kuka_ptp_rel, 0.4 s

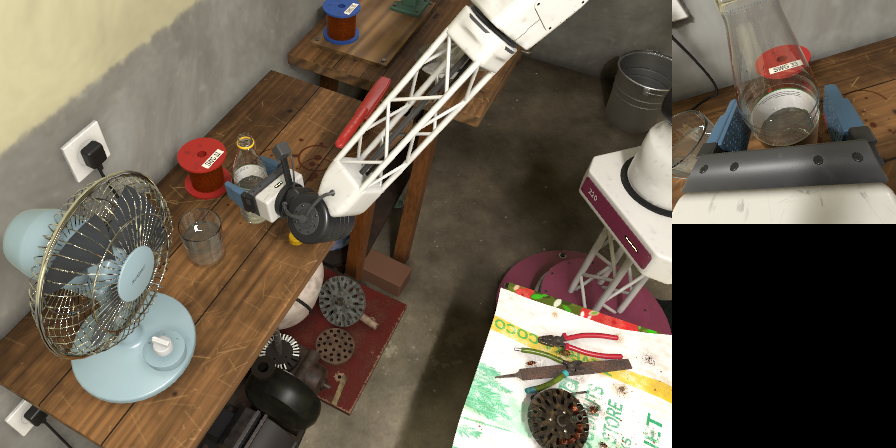R joints -2 21 39 81 -110 65 -37, 989 -120 104, 54 -83 -14, -84 -55 0, 80. Camera 1063 675 928, -19 -60 -78, -96 29 1

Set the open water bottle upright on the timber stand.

PTP_REL {A1 -0.62, A2 -0.53, A3 0.13, A4 0.57, A5 0.47, A6 0.41, A7 0.04}
GRIP(94.0)
